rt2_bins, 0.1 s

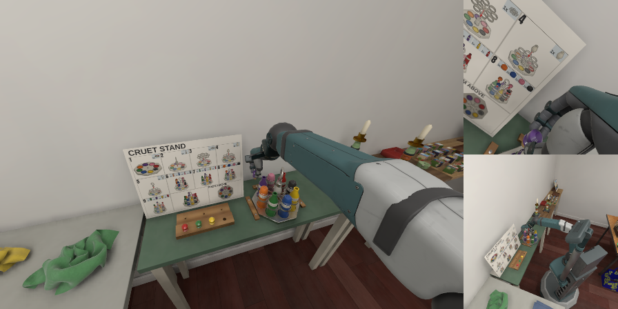R 471 344 181, 0 0 -100, 79 62 0, 14, tips 15 32 124, 24 61 126, 6 61 126. Base. Camera 19 214 571, 74 38 -55, 46 -89 0

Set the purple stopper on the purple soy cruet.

0 137 123 126 129 129 124 255 128 127 128 128 129 127 128 128 128 128 128 128
